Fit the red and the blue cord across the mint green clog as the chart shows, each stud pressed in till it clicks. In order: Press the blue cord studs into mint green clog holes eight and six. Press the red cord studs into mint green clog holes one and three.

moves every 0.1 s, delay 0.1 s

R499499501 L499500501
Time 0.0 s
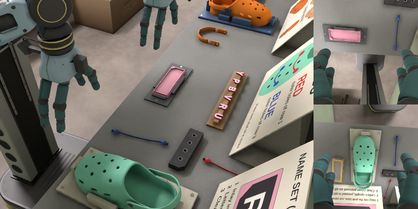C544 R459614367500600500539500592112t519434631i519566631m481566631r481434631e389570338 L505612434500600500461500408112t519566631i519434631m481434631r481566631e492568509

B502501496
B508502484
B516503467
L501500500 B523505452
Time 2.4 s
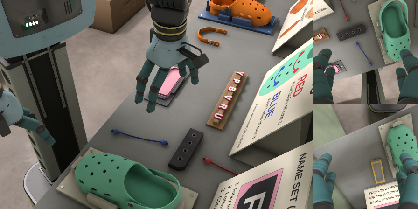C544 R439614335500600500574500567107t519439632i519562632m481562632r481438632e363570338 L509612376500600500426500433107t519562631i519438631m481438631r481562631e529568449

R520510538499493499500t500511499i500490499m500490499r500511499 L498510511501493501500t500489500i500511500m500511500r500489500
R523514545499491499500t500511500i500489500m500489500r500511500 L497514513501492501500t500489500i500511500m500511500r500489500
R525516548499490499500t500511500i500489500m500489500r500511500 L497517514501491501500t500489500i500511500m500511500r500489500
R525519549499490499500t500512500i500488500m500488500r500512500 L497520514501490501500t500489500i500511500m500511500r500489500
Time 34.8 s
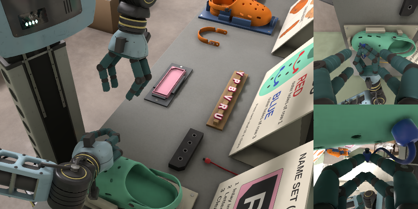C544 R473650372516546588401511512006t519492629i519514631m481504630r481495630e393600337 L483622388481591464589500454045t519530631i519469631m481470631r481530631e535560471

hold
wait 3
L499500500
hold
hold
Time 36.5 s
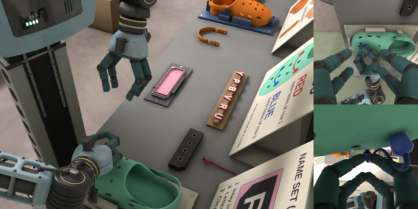C544 R472651370517546587401511513006t519492629i519514631m481504630r481495630e393600337 L483623388481591464589500454045t519530631i519469631m481470631r481530631e534560471

hold
hold
hold
R500503498499500499500
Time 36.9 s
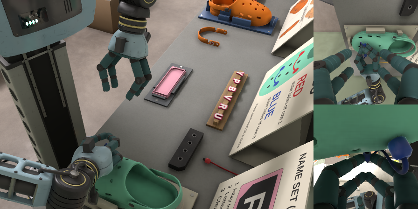C544 R472652370516545588401511513006t518492629i519514631m481504630r481495630e393601337 L483622388481591464589500454045t519530631i519469631m481470631r481530631e534560471

R500505497
R500506496
R500507495t500520489i500464478
R500507494
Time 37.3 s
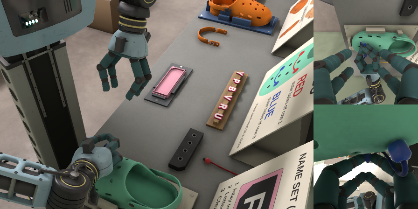C544 R472653370517546587402512512006t518492629i519514631m481504630r481495630e393601338 L483622388481591464589500454045t519530631i519469631m481470631r481530631e534560471

R500507494
R500506495
hold
hold
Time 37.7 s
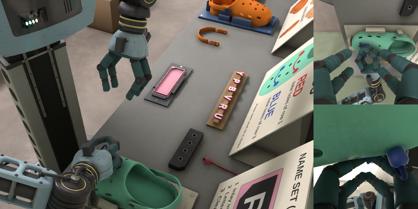C544 R472653369517545588402512512006t517492629i519514632m481504630r481495630e394602338 L483622388481591464589500454045t519530631i519469631m481470631r481530631e534560471

hold
R500502499i500464477m500470478
R499499502t501510494i500474486m500481487r500519487
Rt501492500i500497496m500505498r500495498
R500497501t501479502i500514500m500523501r500477501 L501500500500499500500
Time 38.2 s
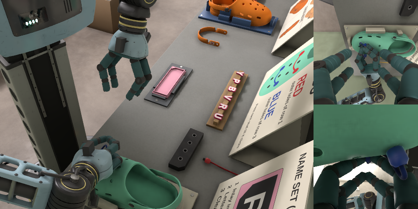C544 R472653369517546587402512513007t517492629i519514631m481505630r481495630e394602338 L483623388481591464589500454045t519530631i519469631m481470631r481530631e534560471

R501489496t501478503i500517500m500525502r500476502 L508500499501494499500
R503478491499501500500t501484502i500518501 L518501498502487499500e498494501
R503466486496502501500t500494500i500509500m500510500 L530504495504478498500
R503460483493505502500i500502500r500496500e493473493 L540508492506471498500
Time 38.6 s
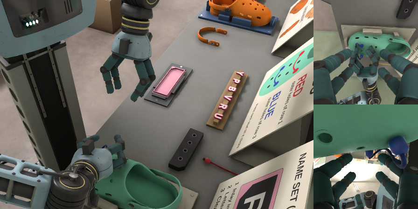C544 R473650367517546587402512513044t519470631i519530631m481528631r481472631e393600337 L486623387484592464592500461045t519530631i519469631m481470631r481530631e534560471

R502462483488507503500t500501500 L547513490507466498500
R500469484485510505500 L550517490508464498500
R498479488481512506500 L551520490508463499500
R495488490479513508500 L551523490508462500500
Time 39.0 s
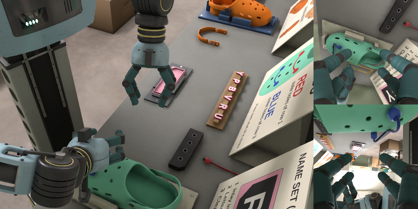C544 R474639361522560577403510521044t519470631i519530631m481530631r481470631e388589335 L502628383499595469600501499045t519530631i519469631m481470631r481530631e534558469

R494493492477514509500 L550526490508462501500
R495494493477515510500 L550529490508462501500
R497491493476516512500 L549533490508462502500
R499487492476516513500 L548536490508463502500
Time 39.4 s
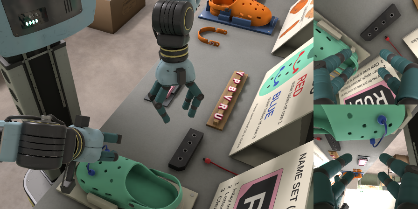C544 R472637359526576559406507532044t519470631i519530631m481530631r481470631e384583334 L516635380507597478594501534045t519530631i519469631m481470631r481530631e533560464

R501481490476516514500 L547540490507463503500
R503478489477516514500 L545543491506463504500e494524469
R504479489478515514500e520465507 L543547492505463504500
R504483490481514513500 L538548493504466504500
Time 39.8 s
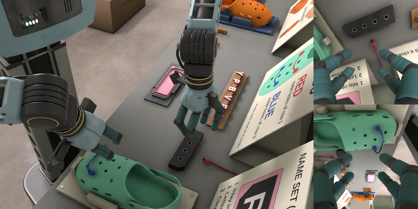C544 R473632355521592534412503547044t519470631i519530631m481530631r481470631e385573334 L531647377509599490574500568045t519530631i519469631m481470631r481530631e532567456

R504488492485511511500 L530543495503472504500
R503493494490508508500 L521535496502479503500
R501497497494504505500 L511522498501487501500
hold
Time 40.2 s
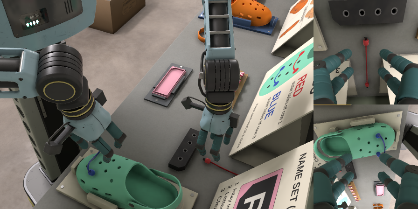C544 R474629351513598518418501557044t519470631i519530631m481530631r481470631e390565336 L540660375507600496551500586045t519530631i519469631m481470631r481530631e530575448

L501504500
hold
hold
L499500501
L499501501t500495500i500505500m500505500r500495500
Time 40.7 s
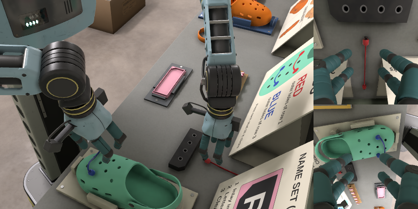C544 R474629351512598516418500557044t519470631i519530631m481530631r481470631e392564337 L541662375507600497547500588045t519530631i519469631m481470631r481530631e529577447

L499506501500501500500
L500513501t500495500m500505500r500495500
L501520501499502500500t500495500i500505500m500505500r500495500
L501525501499502500500t500495500m500505500r500495500
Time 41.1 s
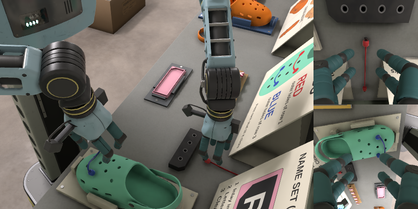C544 R474629351512598516418500557044t519470631i519530631m481530631r481470631e392564337 L541665375507600497548499588035t519525631i519474631m481475631r481526631e529578447

L501527501t500495500i500505500m500505500r500495500
L501525500t500495500i500504500m500505500r500495500
L501521500500501500500t500495500i500504500m500505500r500495500
L500515500t500495500i500504500m500505500r500495500
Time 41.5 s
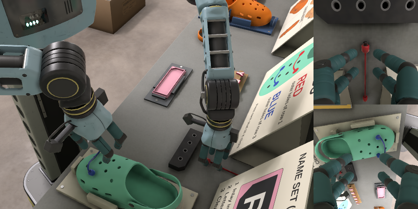C544 R474629351512598516418500557044t519470631i519530631m481530631r481470631e392564337 L542673374507600496550500587024t519519631i519479631m481480631r481520631e529583445

L500509501t500495500i500504500m500505500r500495500
Lt500495500i500504500m500505500r500495500
Lt500495500i500504500m500505500r500495500
R500500500 Lt500495500i500504500m500505500r500495500
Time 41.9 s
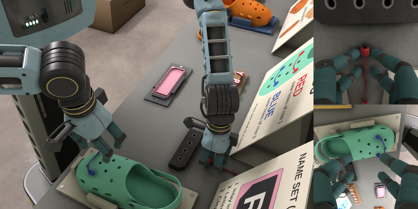C544 R474629351512598516418500557044t519470631i519530631m481530631r481470631e392564337 L542675375507600496550500587014t519514631i519483631m481486631r481514631e528586444

Lt500495500i500504500m500505500r500495500
Lt500499500i500499500m500505500r500495500
Li500499500m500505500r500495500
Lm500505500r500495500
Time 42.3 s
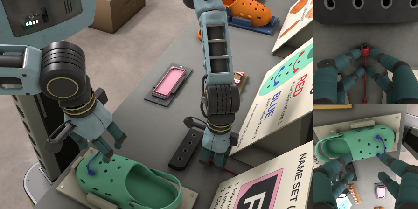C544 R474629351512598516418500557044t519470631i519530631m481530631r481470631e392564337 L542675375507600497550500587012t519512632i519484631m481492631r481509631e528586444

Lt500494497i500508497m500506497r500494497
Lt500485493i500521490m500519489r500481489
Lt500477488i500532482m500529479r500471479
Lt500477487i500534479m500531477r500469477
